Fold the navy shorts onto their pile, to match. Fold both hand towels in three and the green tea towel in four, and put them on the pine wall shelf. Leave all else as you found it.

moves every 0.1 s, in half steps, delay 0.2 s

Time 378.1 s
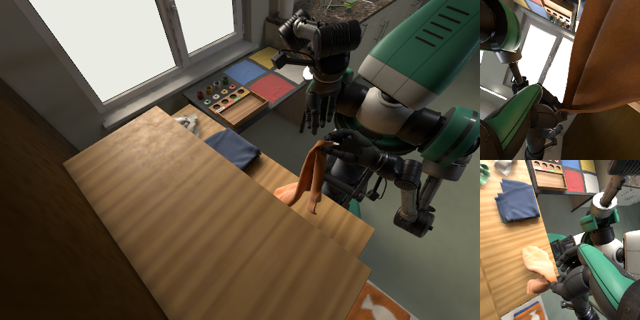C555 R541607346502587450514549586030t515524624i520570625m504568625r487567621l472569609e539584423 L551622340407465491519474405000t516458625i522448626m502451625r488453622l473451609e644700316

hold
hold
hold
hold
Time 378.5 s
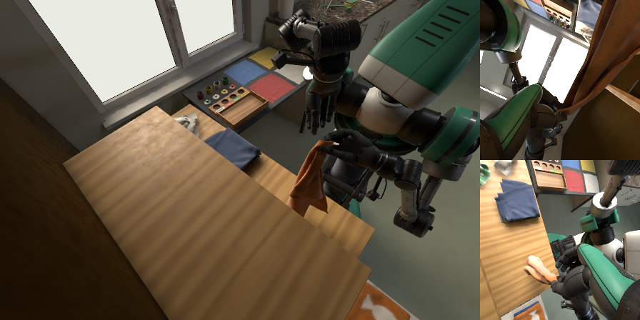C555 R541607346502587450514549586027t515526624i521567625m504567626r487567621l473570609e539584423 L551622340407465491519474405000t516458625i522448626m502451625r488453622l473451609e644700316

hold
hold
hold
hold
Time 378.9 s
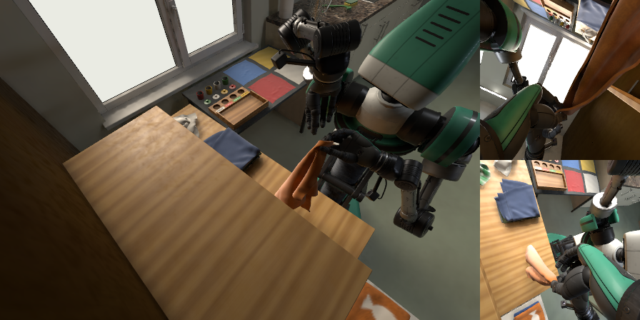C555 R541607346502587450514549586027t515526624i521567625m504567626r487567621l473570609e539584423 L551622340407465491519474405000t516458625i522448626m502451625r488453622l473451609e644700316

R497492501500504500500t500496500i500504500m500504500r500505500l500504500e511494500
R491484501500510500500e523486500
R487478501500518500500e537478499
R482474504500526500500r500501500e539478500
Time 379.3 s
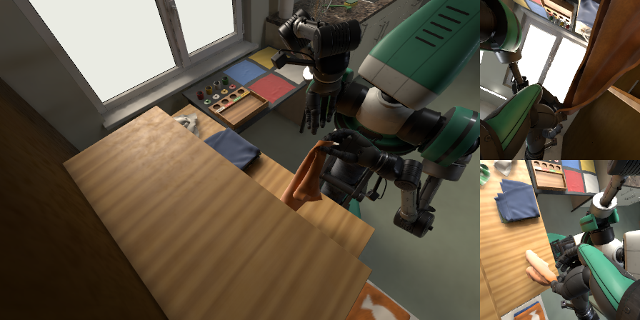C555 R541607346501587450516549586030t515524624i521569625m504569626r487570621l473572609e541583423 L550623340407465491519474405000t516458625i522448626m502451625r488453622l473451609e643700316

R478476509497532501500 L501498503
R473482515497534501500
R470486523496536500500e484506520
R467486526495538502500e478510524
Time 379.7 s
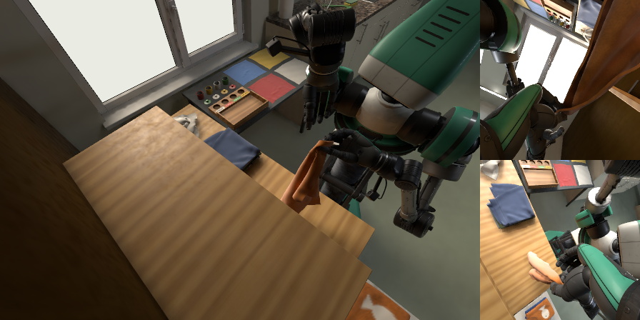C555 R536602347492586450531550581034t514522624i521571625m504571626r487572621l473574609e546580424 L551622340407465491519474405000t516458625i522448626m502451625r488453622l473451609e643700316

R469488525497538501500e479510522
R473492522498536499500e484508515
R473498520500534496500e486506514 L501498498503494499500
R472502517502532490500e489506511 L501498498505490498500
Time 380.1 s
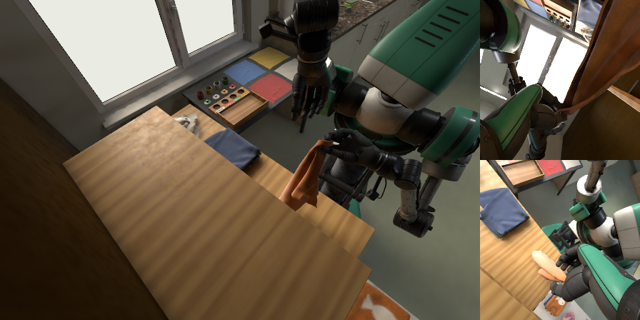C555 R529599353479585452551552569034t515522624i521571625m504571626r487572621l473574609e542582428 L550622340407465491519474405000t516458625i522448626m502451625r488453622l473451609e643699316

R471502519502532488500e490506509 L502492501507486498500
R471504519500532487500 L500492500508486496500
R473508520499532487500 L501488496510486497500e491494495
R473510520496532488500e469520525 L502486494508486496500e496488488
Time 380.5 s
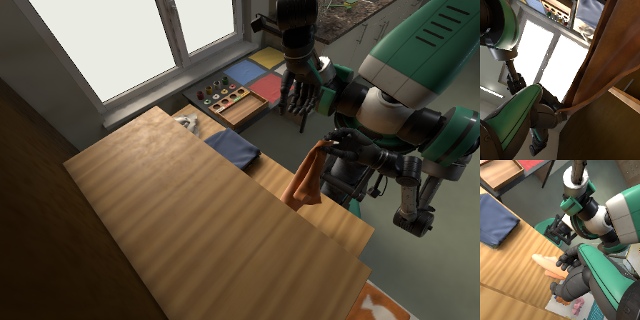C555 R524600357474587458569547555034t515522624i521571625m504571626r487572621l473574609e539584431 L551622340407467483526477406000t516458625i522448626m502451625r488453622l473451609e642700317

R475514521496532488500e464526529 L502484494508486496500e497484484
R473516520496534488500e464528529 L502484494508486496500e494482483
R474518518495534490500e468530529 L503482493510486497500e491482484
R477518517495534490500e468532529 L502482490510486497500e489480483
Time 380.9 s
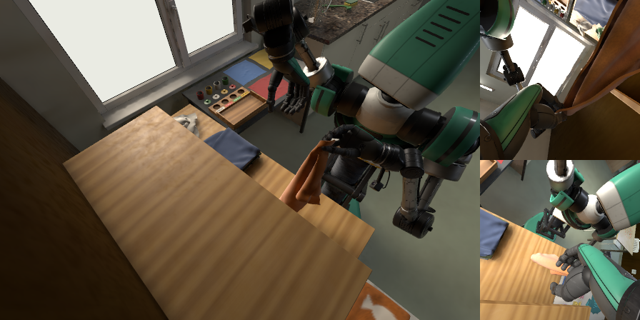C555 R518602361473588461584541536034t515522624i521571625m504571626r487572621l473574609e533588436 L551619338409471472534482408000t516458625i522448626m502451625r488453622l473451609e641696314

R477516515495534490500e470532529 L502480490508486496500e489476483
R479516516496532488500e471532526 L504482491508486496500e489476485
R480518514496532488500e473532526 L504482491508486496500
R482518513496532488500e476534525 L504484491508486496500
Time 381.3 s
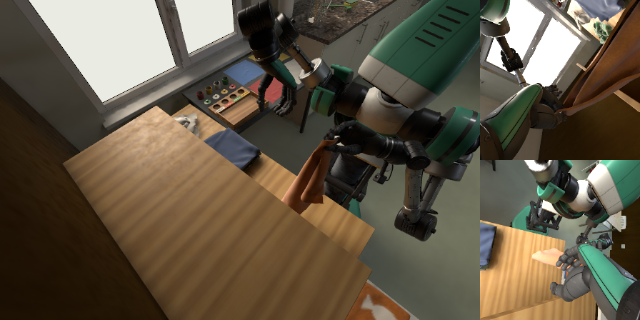C555 R513606364471589465593535513034t515522624i521571625m504571626r487572621l473574609e527595442 L551616335411475461543486411000t516458625i522447626m502451625r488453622l473451609e639692310

R484516509493534489500e477536528 L504482491507486498500e482480491
R485516507492534488500e477538528 L504484491507488498500e489478485
R485516507489532489500e478540530 L504484491507490498500e494474483
R486518508489532489500e479542533 L504486491508490496500e496474483
